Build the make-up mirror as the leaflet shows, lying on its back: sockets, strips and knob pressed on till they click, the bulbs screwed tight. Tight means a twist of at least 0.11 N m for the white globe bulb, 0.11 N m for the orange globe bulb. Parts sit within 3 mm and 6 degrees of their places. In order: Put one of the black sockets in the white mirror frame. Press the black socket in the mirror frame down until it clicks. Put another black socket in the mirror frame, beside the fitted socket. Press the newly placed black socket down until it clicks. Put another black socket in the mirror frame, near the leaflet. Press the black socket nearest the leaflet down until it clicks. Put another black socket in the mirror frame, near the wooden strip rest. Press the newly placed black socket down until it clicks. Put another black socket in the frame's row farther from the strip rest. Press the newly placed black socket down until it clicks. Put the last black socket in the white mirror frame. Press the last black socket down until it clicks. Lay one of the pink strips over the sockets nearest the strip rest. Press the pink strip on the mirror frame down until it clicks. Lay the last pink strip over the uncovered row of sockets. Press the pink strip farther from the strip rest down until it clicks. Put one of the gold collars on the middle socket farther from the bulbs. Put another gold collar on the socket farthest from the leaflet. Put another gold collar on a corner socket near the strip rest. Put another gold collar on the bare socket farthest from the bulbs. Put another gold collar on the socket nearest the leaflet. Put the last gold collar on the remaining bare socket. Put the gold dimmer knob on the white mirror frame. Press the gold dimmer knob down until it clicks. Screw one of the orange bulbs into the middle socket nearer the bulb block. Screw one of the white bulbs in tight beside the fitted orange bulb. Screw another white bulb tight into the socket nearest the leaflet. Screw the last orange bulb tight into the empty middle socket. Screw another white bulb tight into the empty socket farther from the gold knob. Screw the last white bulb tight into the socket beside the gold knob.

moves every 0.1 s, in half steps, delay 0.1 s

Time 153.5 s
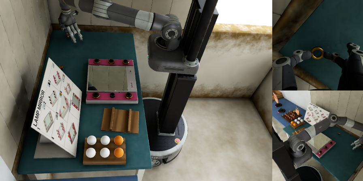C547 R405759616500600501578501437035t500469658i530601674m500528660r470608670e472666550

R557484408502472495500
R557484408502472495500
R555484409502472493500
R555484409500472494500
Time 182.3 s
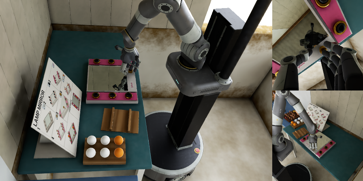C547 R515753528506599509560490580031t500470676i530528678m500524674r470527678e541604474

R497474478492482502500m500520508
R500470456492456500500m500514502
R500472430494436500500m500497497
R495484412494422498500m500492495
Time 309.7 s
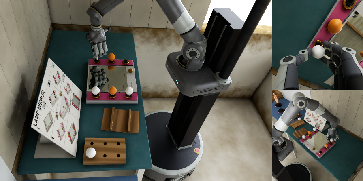C547 R462741551500600500558501419040t500469676i530525678m500532679r470525678e532608522

Rt500506499i500499500m500491498r500499500
Rt500509497i500497499m500490497r500498499
R500502498502500500500r500497499
R500504498506498502500t500509498
R500508498t500508498i500499500m500489498
R500508498t500508498
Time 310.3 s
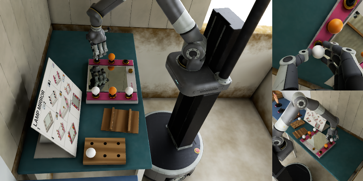C547 R462742551499600502559503419039t500470676i530524677m500532678r470524677e532608521

R500512500
R500512500
R500512498t500506499m500490498r500500501
R500510500500508500500i500501501m500491498r500501501
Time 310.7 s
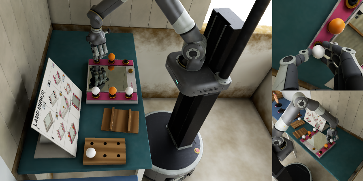C547 R462744551499600503559503419039t500470676i530523677m500532679r470523677e531609521

R500506502496548500500t500505499
R502504502494590498500t500504499i500502500m500492498r500501500
R502504502494610498500t500503499r500502500
R502504502498612500500t500502499i500502500m500493498
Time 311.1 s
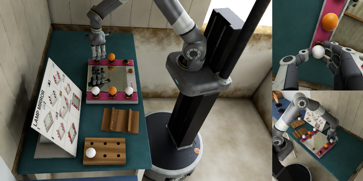C547 R462745551500600501527501404040t500470676i530524678m500532679r470524678e529611519

R504502500500612500500t500503499i500501500
R504502500500612500500t500506499i500499500m500490498r500499500
R504502502500612500500t500510497i500497499m500488497r500497499
R504502502500612500500t500512497i500496499r500496499e482514457
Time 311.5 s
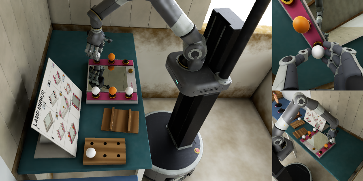C547 R463746551500600500444500417040t500469676i530526677m500532678r470526678e527612512

R504502500500610500500t500511497m500487497
R502502500500610500500t500509498i500499500
R502502500500610500500t500507498m500489498r500501500
R502502498500610500500t500506499i500501501m500490498e482524451
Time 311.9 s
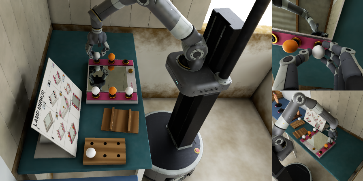C547 R463746551500600500401500489039t500471675i530522676m500533678r470522677e523615502

R502502498500610500500t500505499
R502502498500610500500t500504499i500502500m500491498r500502500
R502502500500612500500t500504499
R500502500500610500500t500503499i500502500e480538449
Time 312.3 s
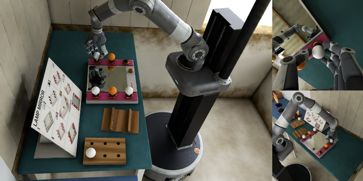C547 R463746550499600500426500568040t500470676i530523677m500533678r470524677e520620492

R500502498500610500500t500505499i500501500m500489497
R500502498500610500500t500508498i500498500m500487497r500498500
R500502500500610500500t500510498r500497500
R498502498500610498500m500487497
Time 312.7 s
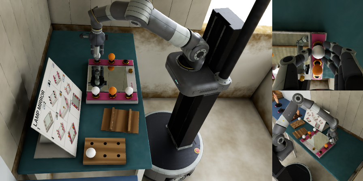C547 R463746550499600500503500600040t500470676i530525677m500532678r470525677e516628481

R498502498500612498500e480556459
R498502500500610500500t500508498m500489498r500501500
R500502500500610500500t500505499i500501500m500491498r500502500
R500502502500610500500t500503499i500502500r500503500
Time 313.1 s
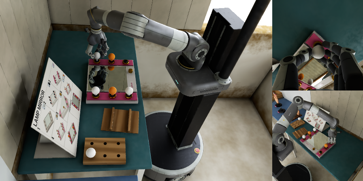C547 R462746550500600500578500563039t500470676i530523677m500533679r470522677e512640473

R500502502500610500500t500502500i500503501m500492499r500503501e487564470
R500502502500610498500
R500502502500612498500t500504499m500490498r500501500
R500504502500610500500t500505499m500492498
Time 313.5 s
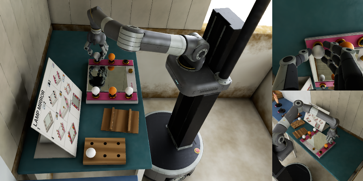C547 R462746550500600500598500482040t500469676i530525678m500532679r470525678e509653467

R500502502500610500500
R500502502500610500500t500504499m500493498
R500504504500610500500e494564492
R502502502500602500500
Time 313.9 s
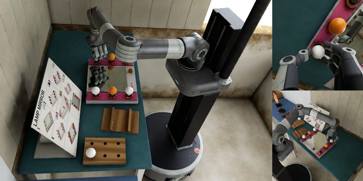C547 R462746551500600500550500414040t500469676i530525678m500532679r470525677e507666463

R500502502498562500500t500505499m500491498
R500502502498520500500t500506498i500499499r500499500
R502502502500504500500t500507498m500490498
hold
